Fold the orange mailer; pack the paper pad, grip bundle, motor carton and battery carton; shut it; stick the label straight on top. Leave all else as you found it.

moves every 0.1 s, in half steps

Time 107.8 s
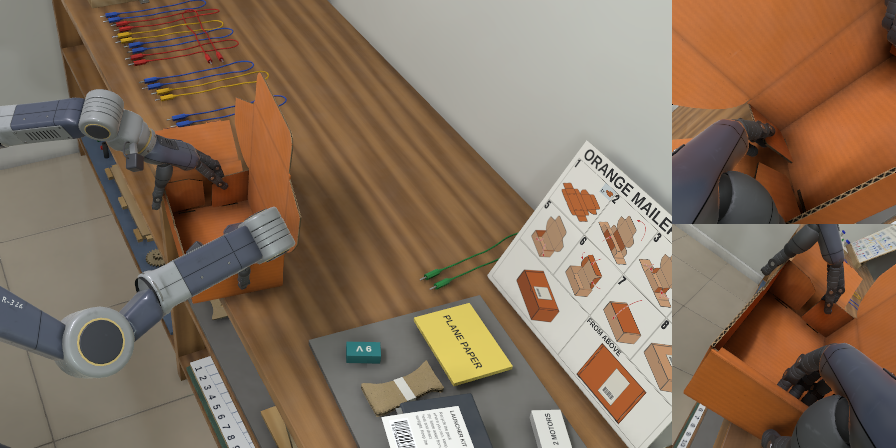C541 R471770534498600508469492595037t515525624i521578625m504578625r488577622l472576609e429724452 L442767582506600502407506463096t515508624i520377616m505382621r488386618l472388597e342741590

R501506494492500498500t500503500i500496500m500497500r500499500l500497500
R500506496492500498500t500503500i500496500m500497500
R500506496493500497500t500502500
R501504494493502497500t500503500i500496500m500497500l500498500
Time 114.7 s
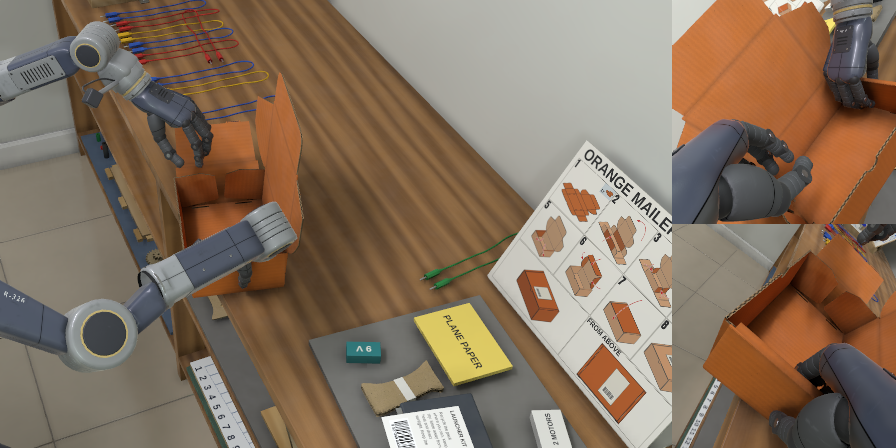C541 R473772532500600500469500595003t516543622i519562625m504561624r487560620l473558609e430722453 L442740578514599497403514521001t543437610i526419627m504422624r485428622l465423611e343729602

Lt495481479i498517498m500515495r502515495l505514500
Lt496489484i498517497m500515494r502515494l505513499
Rt500526486m500490495r501497499l500499500 Lt497495491i498516496m500514493r502514493l505513498
Lt500497494i498516495m500513492r502513492l505513497 B501500500
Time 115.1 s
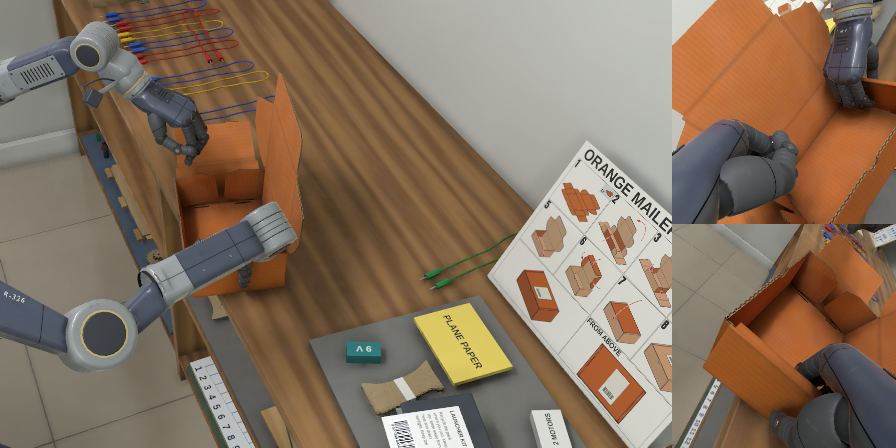C541 R473772532500600500469500595003t516543622i519562625m504561624r487560620l473558609e430722453 L442740578514599497403514521000t540418590i523439625m504442617r487447615l473439610e343729602

Lt507497492i498515494m501512492r502513492l504513496 B508500500
Lt509496491i498515493m501512491r502512491l505512495 B520500500
Lt509497491i498514492m500511490r502511490l506512494 B530500500
Lt507496490i498511492m500510489r501510489l507511494 B532500499
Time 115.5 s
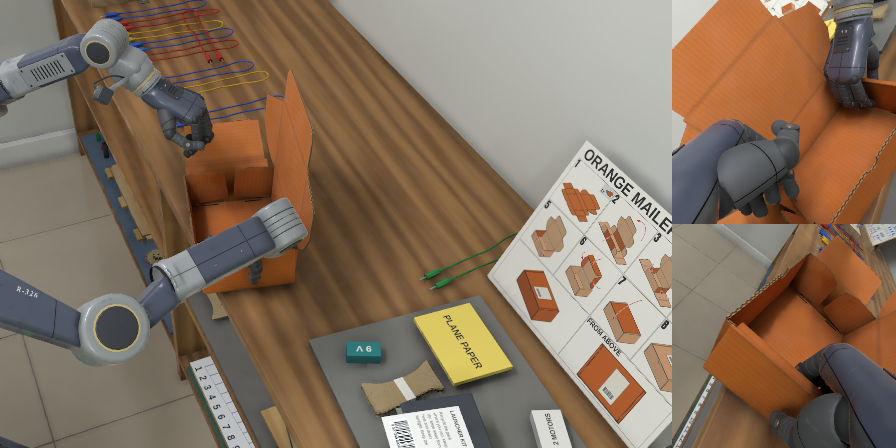C541 R479771534500600500469500595003t516543622i519562625m503561624r488560620l473558609e437722457 L449740581514599497403514521000t548415580i520458616m505457605r490462603l474454606e350729604

Lt505496491i499507494m500509489r501509489l507511493 B526500499
Rt500525487l500501500 Lt504497493i499504495m500508489r501508489l507510493 B513500500
Lt502498495i499503495m500507488r501507488l508509492
Lt502498496i500502495m500506488r501506488l508502495
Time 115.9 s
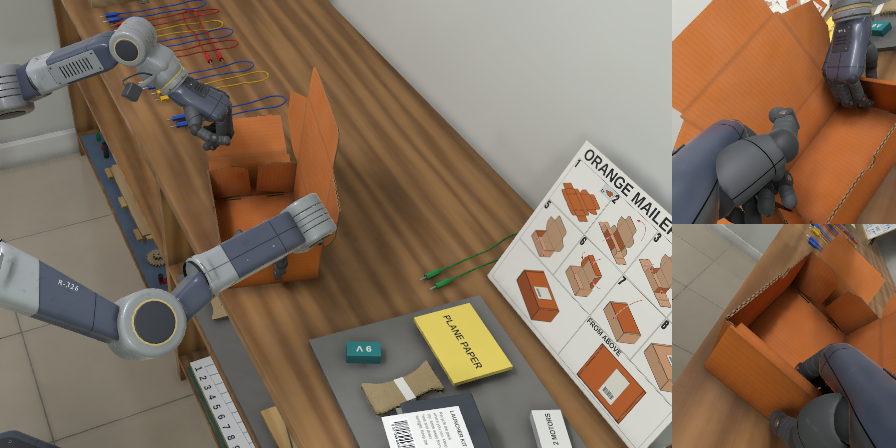C541 R487772538500600500469500595003t516543622i519562625m503560624r488559620l473559609e443723459 L456741584513599497403514521000t554411571i519466609m505468591r491473589l479469596e356729607

L495496496i500502495m500504489r501504490l507500496
Li500502495m500501491r500501492l506499497
Rt499525487i501479491m501490495l500499500 Li500502495m500499494r500499494l505499497
Li500502495m500498495r500499495
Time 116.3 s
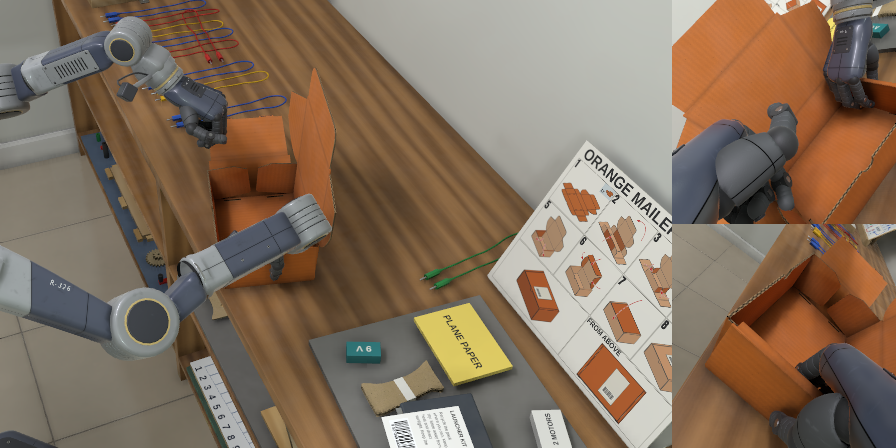C541 R486772537500600500469500595003t516543622i520562625m503560624r488559620l473559609e443722459 L456740583514599497403514521000t555409568i519469602m505471579r492476578l483472591e356729607

Li500501495m500498495r500498495l504498498
Li500501495m500498495r500498495l504498498
Ri499480492l500501500 Li500501495m500498496r499498496l504498498
L501500497i500501495m500497496r499498496l504498498
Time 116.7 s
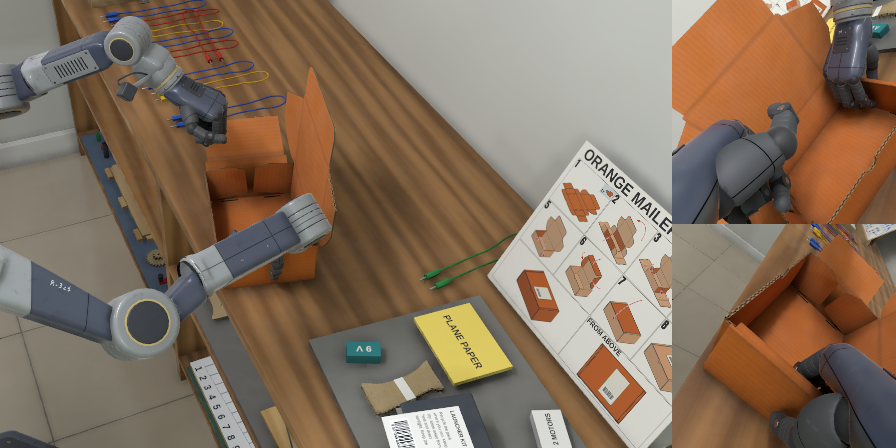C541 R486772537500600500469500595003t516543622i521561625m504560624r488559620l473558609e443722459 L455740583514599497403514521000t555409568i519470595m505468573r492473572l484473588e356729607

R499498498500498500500 L505508478498512497500i500500495m500497496r499498496l504498497
R499498498500494500500 L510520453496528493500i500500495m500497496r500498496
R497498499500492500500 L510526439496536493500i500500495m500497496r500498496l503498497
R497498499500492500500l500499500 L513526435496536493500i500500495m500497497r500497496l503498497
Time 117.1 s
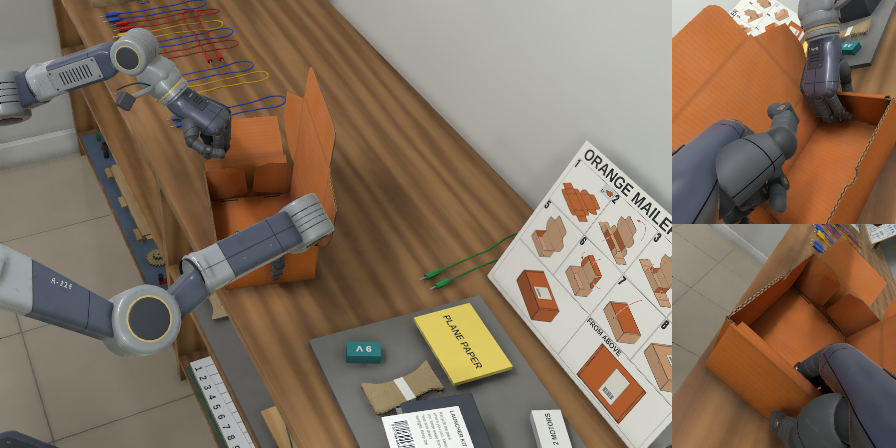C541 R486772537500600500466500594003t516543622i521562625m504560624r488559620l473559609e444722460 L457744575516598492409518537000t555409568i519471589m505464568r492470567l485473584e358731605

R497498499500492500500 L514526436495536492500i500500495m500497497r499497496l503498497
R499498498500492500500 L513526439495536492500i500499495m500497497r499497496l503499497
R499498498500492500500 L513524439495536492500i500499496r499497496l503499497
R497498499502492499500 L512524438495536492500i500499496r499497496l503499497e528502484
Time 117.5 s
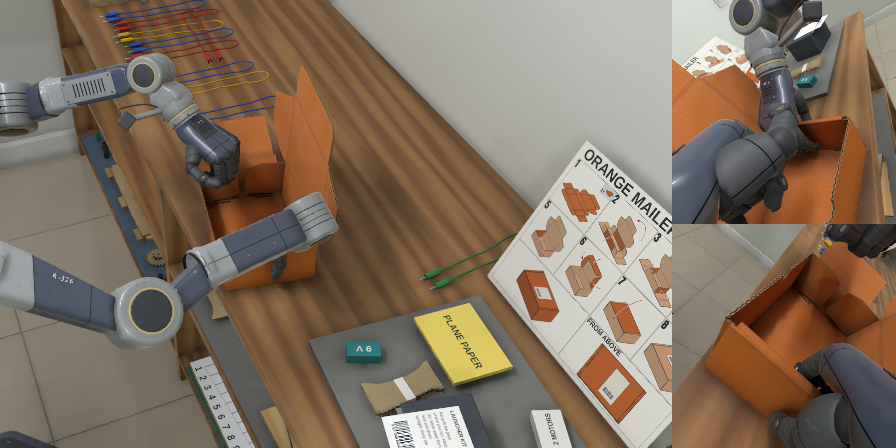C541 R486772537499600500461500592003t516543622i521562625m504560624r488559620l473558609e444720462 L461750561518597483423524559000t555409568i519470582m505460564r491466562l486473580e362734600

R497498499500492500500 L512526438495536492500i500499496r499497497l502499497e530500483
R497498499500492500500 L515526438495536492500i500499496r499498497l502498497e536500479
R499498498500492500500 L518526436496530493500i500498496l502498497e539500475
R498498497500492500500 L520524432497522495500i500498496l502498497e542500473
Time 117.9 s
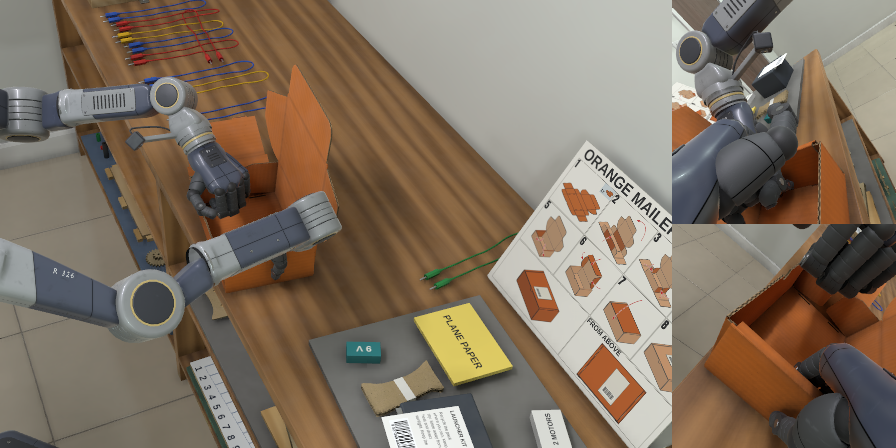C541 R486772537499600500455500589003t516543622i521562625m504560624r488559620l473558609e444718464 L465756547518595475442531576000t555409568i519468577m505460564r490462559l486472576e369734596

R496496498499492498500 L526522426498514497500i500498496l502499496e543498470
R497498499499492498500 L529520424i500498496l502499496e542496468
L520512447i500498496
L506504480i501498496l501499497
